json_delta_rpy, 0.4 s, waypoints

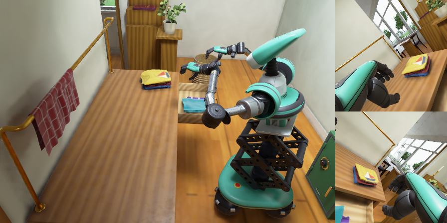R 539 -148 1036, 52 6 -85, 84 16 52, 43, tips 15 18 124, 21 76 125, 4 76 125, -12 76 121, -28 79 109. L 560 149 1032, 52 -6 -85, -85 11 -52, 43, tips 15 -18 125, 21 -76 126, 4 -76 126, -12 -76 122, -27 -78 109. Base. Camera -64 1365 1737, 43 -68 -59, -84 -55 2

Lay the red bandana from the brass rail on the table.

{"right": {"position": {"x": -1.4, "y": -3.0, "z": 8.8}, "rotation": {"roll": 2.7, "pitch": -3.2, "yaw": -11.3}, "thumb": {"thumb_x": 0.1, "thumb_y": 0.3, "thumb_z": 0.0}, "index": {"index_x": 0.0, "index_y": -0.4, "index_z": 0.0}, "middle": {"middle_x": 0.0, "middle_y": 0.1, "middle_z": 0.0}, "ring": {"ring_x": 0.0, "ring_y": 0.1, "ring_z": 0.0}, "little": {"little_x": 0.0, "little_y": -0.3, "little_z": 0.0}}, "left": {"position": {"x": -8.9, "y": 10.9, "z": 6.1}, "rotation": {"roll": -0.5, "pitch": -3.1, "yaw": 4.3}, "thumb": {"thumb_x": 0.1, "thumb_y": 0.2, "thumb_z": 0.0}, "index": {"index_x": 0.0, "index_y": -0.1, "index_z": 0.0}, "middle": {"middle_x": 0.0, "middle_y": -0.1, "middle_z": 0.0}, "ring": {"ring_x": 0.0, "ring_y": -0.1, "ring_z": 0.0}, "little": {"little_x": 0.0, "little_y": -0.2, "little_z": 0.0}}, "base": {"forward": 0.0, "left": -0.1, "turn_left": 0.0}}
